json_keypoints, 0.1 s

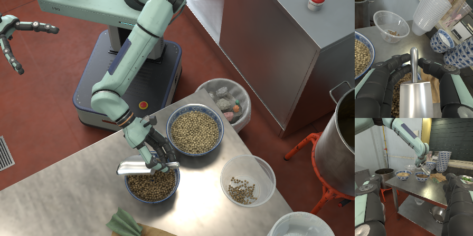R 492 -87 295, 31 95 -7, 95 -31 -3, 152, tips 0 -92 177, 15 90 178, -15 90 178. L 744 433 201, 34 74 -57, 86 0 51, 13, tips 0 20 176, 15 -16 178, -15 -14 178. Camera 1273 612 1547, -45 -12 -88, -26 97 0
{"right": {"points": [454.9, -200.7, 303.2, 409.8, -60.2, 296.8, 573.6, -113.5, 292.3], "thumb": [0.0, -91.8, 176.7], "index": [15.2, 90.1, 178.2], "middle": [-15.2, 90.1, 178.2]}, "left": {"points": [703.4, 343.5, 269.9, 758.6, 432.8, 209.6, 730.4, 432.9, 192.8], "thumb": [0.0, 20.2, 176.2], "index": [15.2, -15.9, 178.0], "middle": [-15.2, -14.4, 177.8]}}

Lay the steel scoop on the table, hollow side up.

{"right": {"points": [454.8, -200.8, 303.0, 409.7, -60.3, 296.6, 573.5, -113.6, 292.1]}, "left": {"points": [716.5, 314.4, 266.6, 771.7, 392.6, 193.6, 753.8, 394.6, 184.9], "thumb": [0.0, -4.2, 164.8], "index": [15.2, 3.8, 169.6], "middle": [-15.2, 5.7, 168.6]}}
